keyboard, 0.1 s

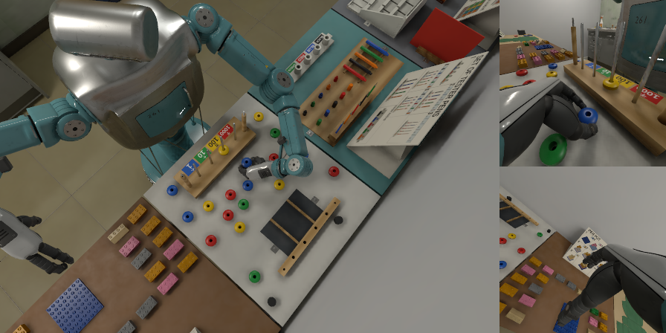R -415 665 46, 0 100 0, 68 0 -73, 96, tips 15 -12 123, 21 106 124, 4 106 125. L -1 1048 347, -36 77 53, 83 0 56, 21, tips 16 -22 124, 15 -71 126, 6 -43 74. Base. Camera 1882, 1 95 31, 100 -1 0

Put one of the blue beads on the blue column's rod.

L> x17 thumb 1 -5 -1 index 1 5 -1 middle 0 0 -2
